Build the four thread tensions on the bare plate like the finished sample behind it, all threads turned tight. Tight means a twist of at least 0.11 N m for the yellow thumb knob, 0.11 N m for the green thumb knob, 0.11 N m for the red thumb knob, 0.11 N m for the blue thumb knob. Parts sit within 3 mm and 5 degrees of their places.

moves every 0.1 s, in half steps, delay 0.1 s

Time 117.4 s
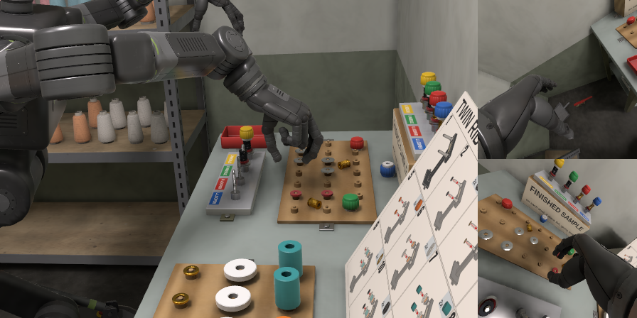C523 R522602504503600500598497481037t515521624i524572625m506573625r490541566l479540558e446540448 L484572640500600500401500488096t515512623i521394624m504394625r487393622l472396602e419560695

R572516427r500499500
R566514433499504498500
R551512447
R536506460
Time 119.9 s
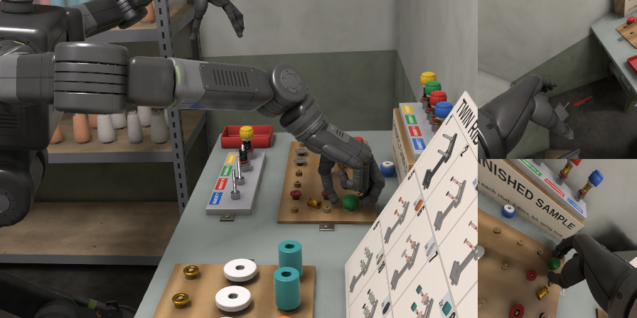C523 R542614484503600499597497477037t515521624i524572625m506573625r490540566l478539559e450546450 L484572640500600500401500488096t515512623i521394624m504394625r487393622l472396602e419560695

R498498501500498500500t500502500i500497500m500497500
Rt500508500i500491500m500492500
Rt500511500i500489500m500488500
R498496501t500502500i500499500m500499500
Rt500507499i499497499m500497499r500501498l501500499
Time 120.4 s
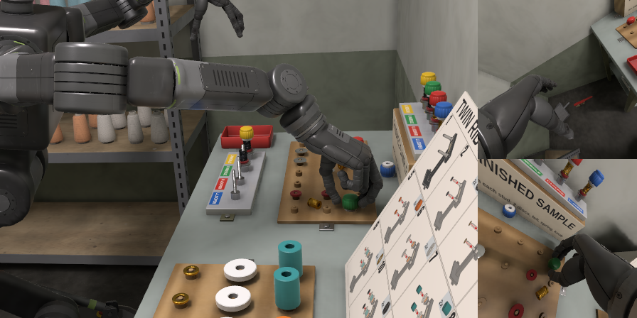C523 R542614484503600499597497478024t515527624i524565626m506566625r490540566l478539559e450546450 L484572640500600500401500488096t515512623i521394624m504394625r487393622l472396602e419560695

Rt501514496i499495498m500495497r500500497l501500497
R497488503t501519494i499490497m500490496
R492480507r500500497
R477476521499494498500t501516495i499490497r500500497l501501498e490484495
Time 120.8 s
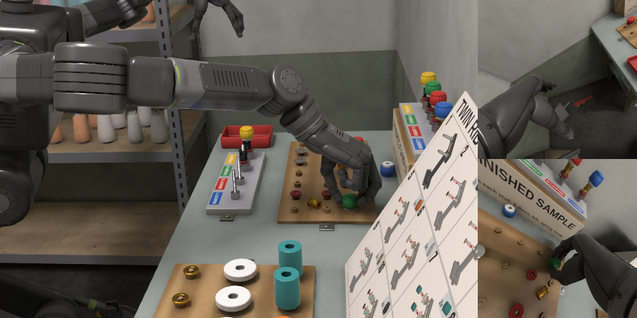C523 R542613484503600499597497478020t515530624i524565625m506565625r490540564l479539557e450546450 L484572640500600500401500488096t515512623i521394624m504394625r487393622l472396602e419560695

R459476537500484500500l501501498
R442474557500470500500r500500497l501501498
R428470569500460500500t502516495l500500498
R422470575500450500500
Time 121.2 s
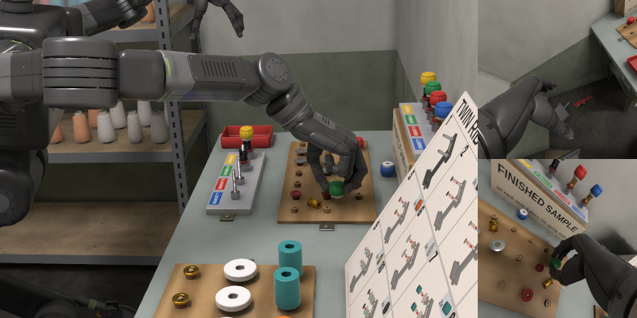C523 R536609490504600500599496487020t515530624i525564625m506565625r490540561l479540555e447543447 L484572640500600500401500488096t515512623i521394624m504394625r487393622l472396602e419559695

R421470577500444500500r500501497l500500498
R419470580500438500500
R419470580501436502500
R421470577501440502500r500501499l500501499e483494490
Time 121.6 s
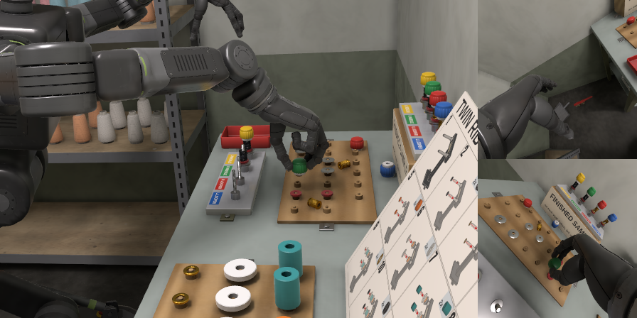C523 R521604505504600500597496523020t515530624i525564625m506565625r490541558l479540552e440544443 L484572640500600500401500488096t515512623i521394624m504394625r487393622l472396602e419560695

R421472577501444502500e491490496
R427474571500452500500e496486501
R434476565500460500500t503516495r499501499l500501499
R448480551502472501500
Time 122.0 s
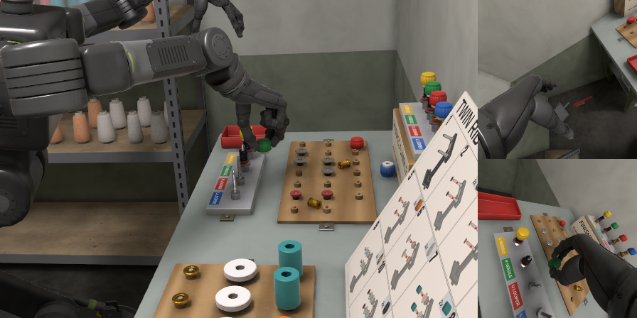C523 R506599520503600501582496557020t515530624i525564625m506565625r490542557l478541551e438542442 L484572640500600500401500488096t515512623i521394624m504394625r487393622l472396602e419560695

R461486538502482501500
R479492521
R488500510
hold
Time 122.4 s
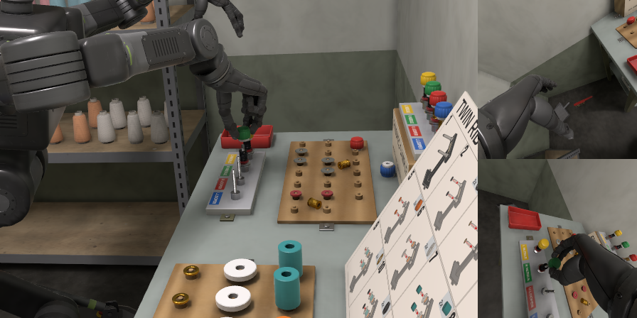C523 R498596528503600503573496568020t516530624i525564625m506565625r490542556l478542551e439541442 L484572640500600500401500488096t515512623i521394624m504394625r487393622l472396602e419560695

hold
hold
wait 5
R498504499
R498508499
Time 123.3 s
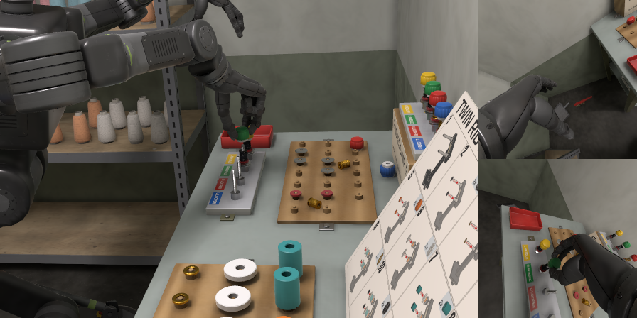C523 R498596528503600503573496568020t516530624i525564625m506565625r490542556l478542551e439541442 L484572640500600500401500488096t515512623i521394624m504394625r487393622l472396602e419560695

R498510499
R498510501
R498512501
R498512501
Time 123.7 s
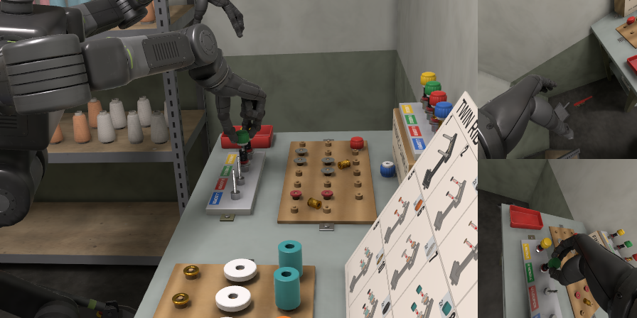C523 R498598528503600503573496568020t516530624i525564625m506565625r490542556l478542551e439542442 L484572640500600500401500488096t515512623i521394624m504394625r487393622l472396602e419560695

R498510501
R498506501
R498504499
hold
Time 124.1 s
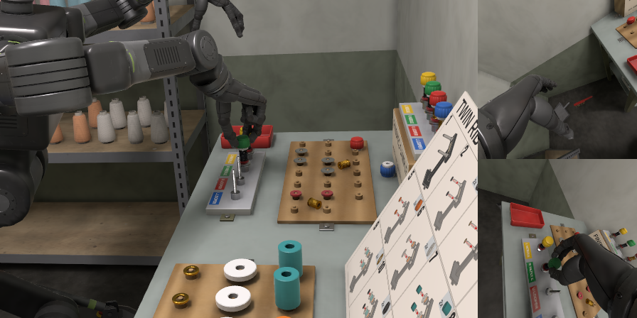C523 R498601528503600503573496568020t516530624i524564625m506565625r490542556l478542551e439542442 L484572640500600500401500488096t515512623i521394624m504394625r487393622l472396602e419560695

hold
R496502501498530501500e509504504
R496502501498562501500
R497500503500588500500e539494528
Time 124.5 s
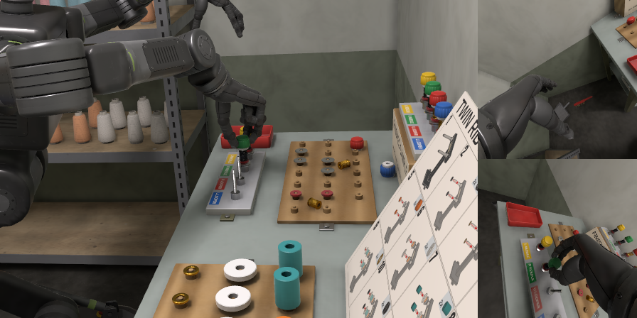C523 R498601528503600502580497559020t516530624i525564625m506565625r490542556l478542551e440543443 L484572640500600500401500488096t515512623i521394624m504394625r487393622l472396602e419560695

R499500502500602500500
R499500502500614500500
R499500502500622500500
R499500502499624498500
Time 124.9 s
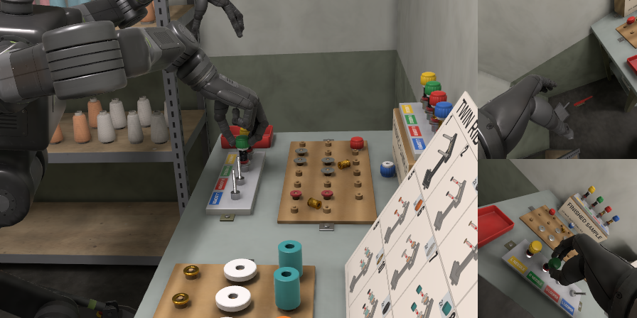C523 R498601528503600500600497496020t515530624i525564625m506565625r490542556l478542551e449540451 L484572640500600500401500488096t515512623i521394624m504394625r487393622l472396602e419560695

R501500502499626498500e581474620
R501500502498626501500e562452628
R501500502498626501500e543438625
R500500500498628501500e528440617
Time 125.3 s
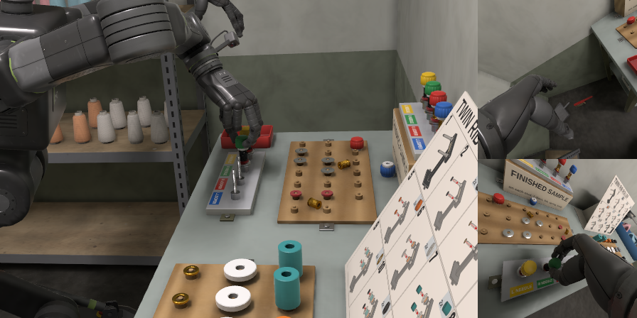C523 R498601528502600498565497424020t515530624i524564625m506565624r490542556l478542551e464534472 L484572640500600500401500488096t515512623i521394624m504394625r487393622l472396602e419560695

R502500499500626500500e523472591
R502500499500628500500
R501500498500628500500e521520542
R501500498500626500500
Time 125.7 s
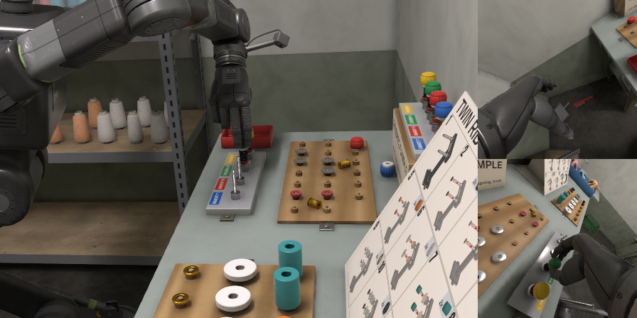C523 R498601528500600497487497401020t515530624i525564625m506565625r490542556l478542551e469527489 L484573641500600500401500488096t515512623i521394624m504394625r487393622l472396602e419560695

R501500498500626500500
R499500498500628500500
R499500496500628500500e500522473
R499500496502628499500
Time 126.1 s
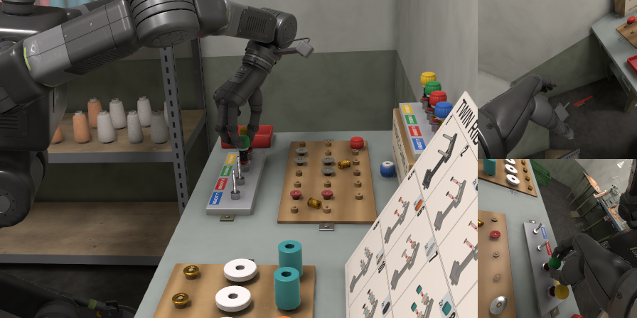C523 R498601528497600498418497443020t515530624i525564625m506565625r490542556l478542551e472532491 L484572640500600500401500488096t515512623i521394624m504394625r487393622l472396602e419560695

R499500496502626499500
R499500496502626499500
R499498496500626500500
R497498497502626499500
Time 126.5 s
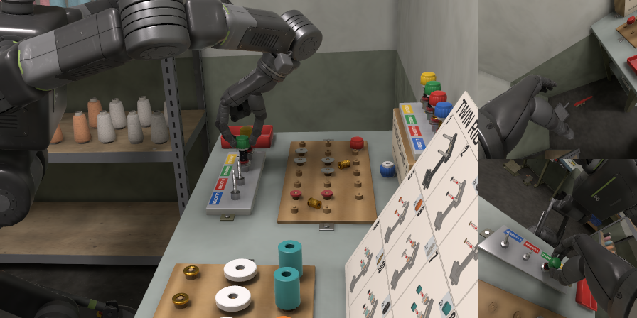C523 R498601528497600500403497523020t516530624i525564625m506565625r490542556l478542551e469535481 L484572640500600500401500488096t515512623i521394624m504394625r487393622l472396602e419560695

R497500497502626499500e439512393
R496500495502626499500
R497500497502626499500e423516400
R495498497502620499500e420512411
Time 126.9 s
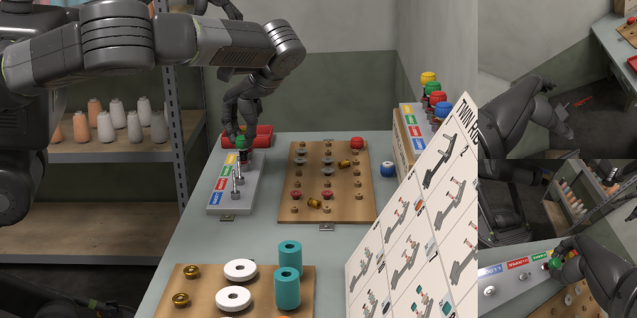C523 R498601528498600502452497587020t515530624i525564625m506565625r490542556l478542551e458536462 L484572640500600500401500488096t515512623i521394624m504394625r487393622l472396602e419560695

R496498499502608499500e429518427
R496498499502580499500
R498498499502544499500
hold
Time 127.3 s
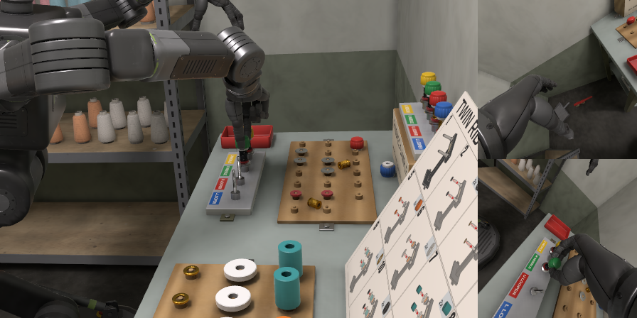C523 R498601528500600503514497599020t515530624i525564625m506565625r490542556l478542551e445538448 L484572640500600500401500488096t515512623i521394624m504394625r487393622l472396602e419560695

hold
hold
R498498499499498498500t503512497i498493498m500494498r500501500
Rt501504499i499497499m500498499
Rt500499500i500501500m500501500r500499500
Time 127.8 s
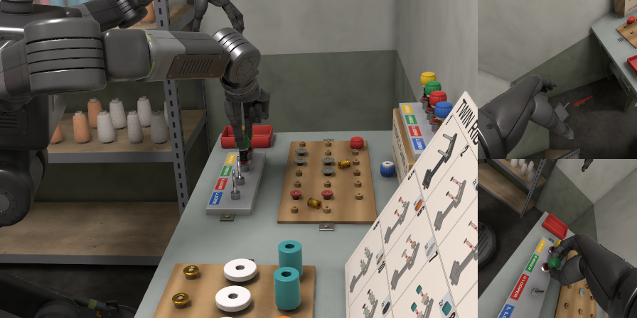C523 R498601528500600504516496599020t515530624i525564625m506565625r490542556l478542551e444538447 L484572640500600500401500488096t515512623i521394624m504394625r487393622l472396602e419560695

R498498499500494500500t500499500m500501500r500499500
R500498500500476500500t500498500i500502500m500502500
R500500500500454500500t500498500i500502500m500502500
R500500500500424500500t500497500i500502500m500503500
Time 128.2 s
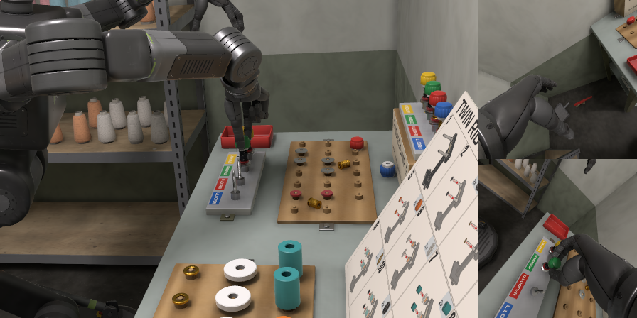C523 R498601527501600503510496599024t515528624i525566625m506567625r490542556l478542551e445538448 L484572640500600500401500488096t515512623i521394624m504394625r487393622l472396602e419560695

R500498500500398500500m500502500
R501496502500382500500
R501496502500378500500t500498500i500501500r500498502l500499501
R499496502500378500500i499502500r500499506l501498505
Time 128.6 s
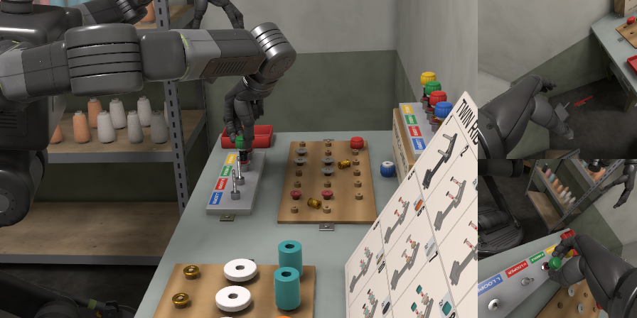C523 R498601527499600503452497587029t515526624i525568625m506570625r490542556l478542551e456542457 L484572640500600500401500488096t515512623i521394624m504394625r487393622l472396602e419560695

R499496502498378501500l500498504e563498600
R499496502498380499500r500500504l501499506
R501496502498380499500r500500502e539484591
R499498502498378499500r500500502l501500504e527470584
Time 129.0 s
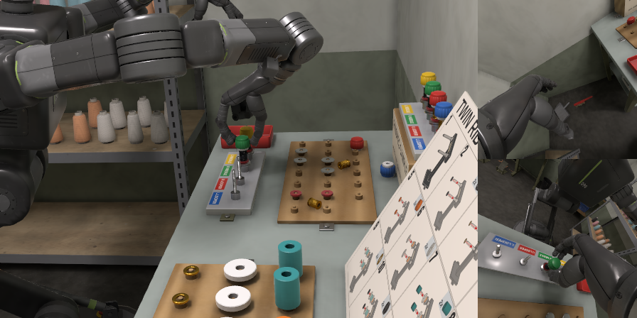C523 R498600528497600501403497526031t515524624i524570625m506570625r490541562l478539555e468542475 L484572640500600500401500488096t515512623i521394624m504394625r487393622l472396602e419559695

R498498501498378499500r500500502l500500502e517454578
R498496501498378499500r500500502e502442564
R498498499500378500500r500500502l500500501e496446549
R498498499500380500500
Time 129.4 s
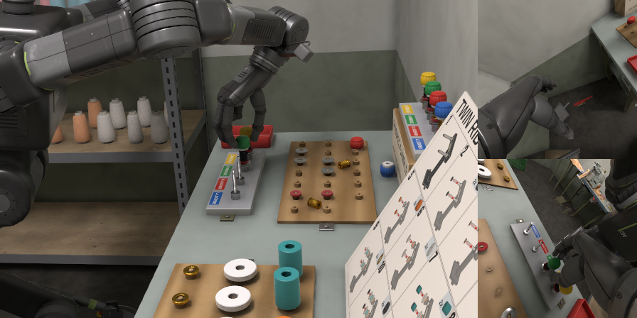C523 R498601528497600498415497447031t515524624i524570625m506570625r490540564l478539559e472535489 L484572640500600500401500488096t515512623i521394624m504394625r487393622l472396602e419560695

R498500499500380500500
R498496501500380500500e485474486
R496498499500380500500
R496496499500380500500
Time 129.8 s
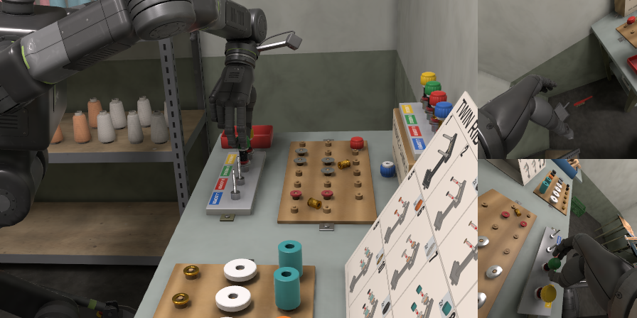C523 R498601528499600497479497402031t515524624i524570625m506570625r490540566l478539560e470528491 L484572641500600500401500488096t515512623i521394624m504394625r487393622l472396602e419560695

R495498497500378500500e468478441
R497498497500380500500e465494423
R497498497499380498500
R497498497499380498500
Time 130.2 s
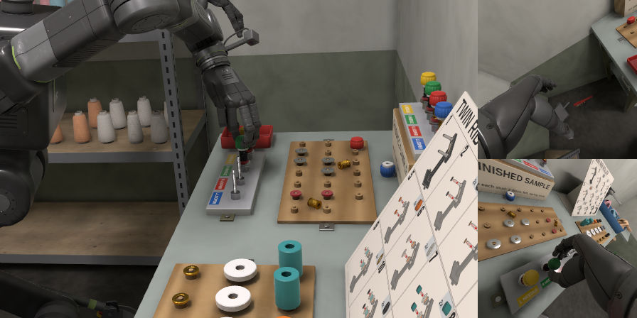C523 R498600528502600497556497417031t515524624i524570625m506570625r490540566l478539560e464524480 L484573641500600500401500488096t515512623i521394624m504394625r487393622l472396602e419560695

R497498497500380500500
R497500497500380500500e426540382
R499500496500380500500
R499498496502390499500
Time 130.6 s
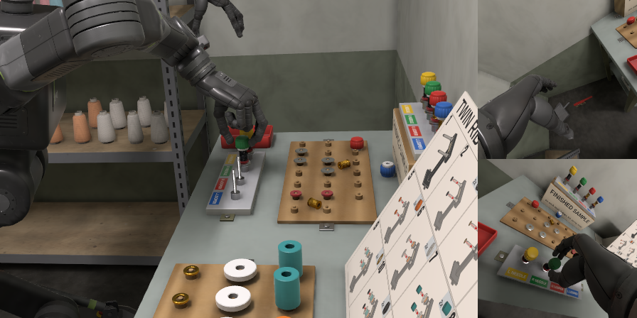C523 R497601528503600499599497483031t515524624i524570625m506570625r490540566l478539560e453529459 L484572640500600500401500488096t515512623i521394624m504394625r487393622l472396602e419560695

R500500494502402499500e437538435
R501498496502414499500
R501498498500426500500e472532469
R501496498502442499500
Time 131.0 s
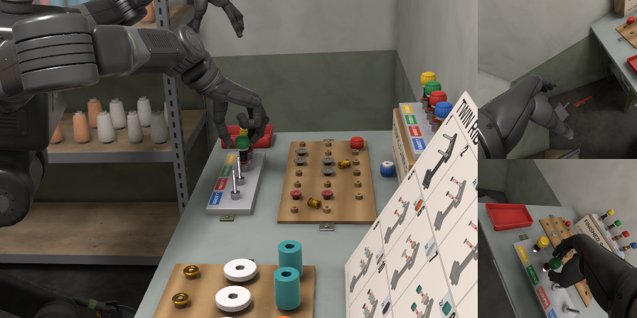C523 R497601528503600501587497549031t515524624i524570625m506570625r490540566l478539560e441537445 L484573640500600500401500488096t515512623i521394624m504394625r487393622l472396602e419560695

R501498498502468499500
hold
R498498501500498500500
hold
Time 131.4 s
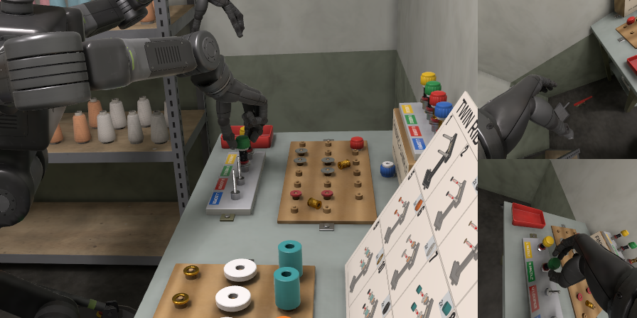C523 R498601528503600503571496570031t515524624i524570625m506570625r490540566l478539560e439541443 L484572640500600500401500488096t515512623i521394624m504394625r487393622l472396602e419560695

hold
R498498499500502500500i500499500m500499500
Rt500505500i500493500m500495500
R498498499500502500500t500509500i500495500
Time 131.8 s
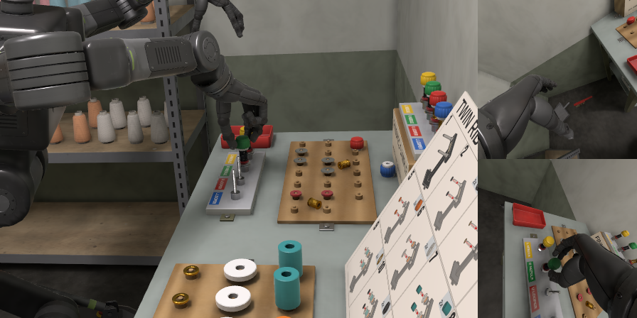C523 R498601528502600503571496570031t515524624i524570625m506570625r490540566l478539560e439541443 L484572640500600500401500488096t515512623i521394624m504394625r487393622l472396602e419560695

R498498501500508500500t500508501i500495500m500495500
R498500501498532501500t500502501i499500500m500501500e509506504
R498500501498562501500t500503499i499496499m500497499
R498500501500586500500t501510496i499493498m500493497r500500497l501500497e537500527
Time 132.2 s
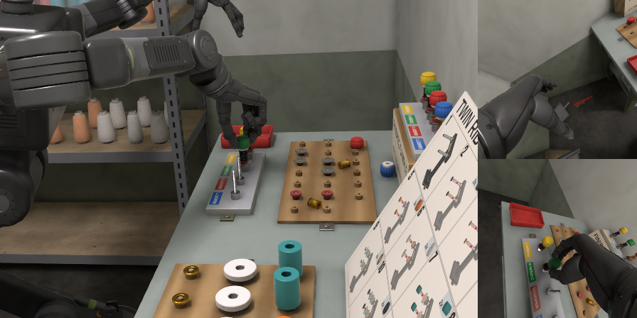C523 R497601528502600502576497564023t515529625i524566626m506567626r490540566l478539560e439541443 L484572640500600500401500488096t515512623i521394624m504394625r487393622l472396602e419560695

R499498502499598498500t502516494i499489497m499490496
R499498502499608498500m499491497r500500497
R499498502500616500500t502516495i498490497m499491497r500500497l501500498e583460592
R501498502502624499500l501500498
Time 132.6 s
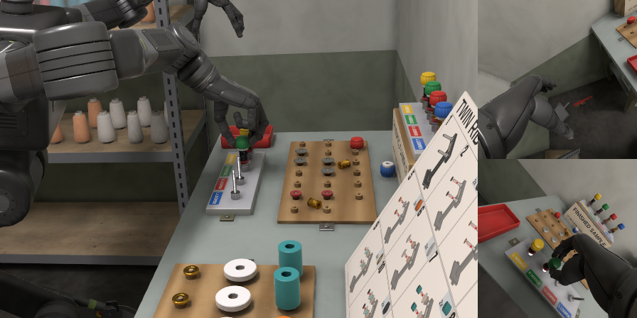C523 R497601528503600500600497509020t515530624i524565625m506565625r490540563l479539557e449539451 L484573640500600500401500488096t515512623i521394624m504394625r487393622l472396602e419560695

R501498502500628500500r500500497l500500498
R498498501500628500500t502517495i499491498m500493498r500501497l500500498e568474620
R498498501498626501500e547454619
R500498500498626501500r500501497l500501498e530444616
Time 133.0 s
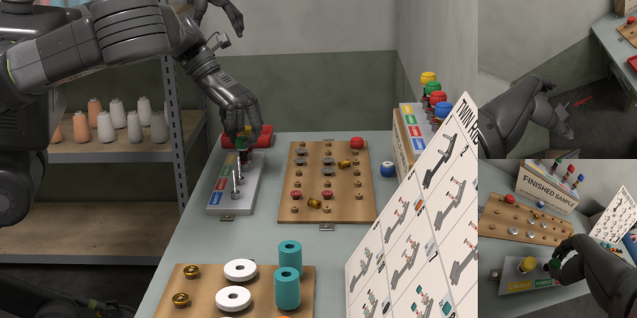C523 R498601528503600498574497433020t515529624i523564625m506564625r490540560l479540555e464533471 L484572640500600500401500488096t515512623i521394624m504394625r487393622l472396602e419560695

R500498500501628502500e523468593
R501498498500628500500e517484572
R501498498502626499500m500492497r500501499l500501498e516500554
R501498498500624500500
